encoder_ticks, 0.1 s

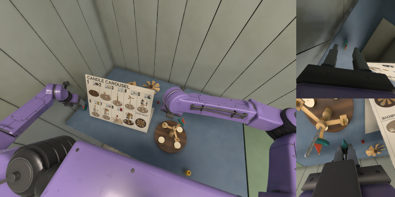R joints 86 26 88 120 -75 -110 -46, 403 -15 188, 26 -1 -96, 8 100 1, 16. L joints 120 119 48 108 46 78 -7, 350 579 79, 24 8 -97, 32 -95 0, 42. Torso joints 826. Base. Head 17 56. Camera 118 20 710, 54 16 -83, 29 -96 0
3028,2346,3045,3414,1197,801,1525,16,3413,3404,2597,3278,2568,2940,1972,42,826,0,0,2048,2241,2685

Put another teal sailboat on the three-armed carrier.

3068,2296,3009,3494,1234,787,1680,10,3411,3405,2603,3280,2567,2944,1971,42,824,0,0,2048,2242,2685
